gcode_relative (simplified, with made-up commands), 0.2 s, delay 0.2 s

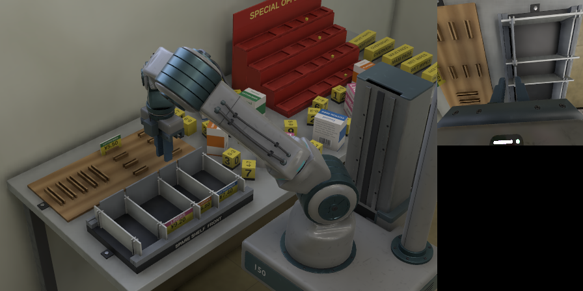R 114 -450 116, -1 1 -100, 1 100 1, 20. Base. Camera 965 611 1115, -57 -58 -58, -72 70 0

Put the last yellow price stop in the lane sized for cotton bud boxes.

G91 G1 X-1.2 Y-45.3 Z-2.9
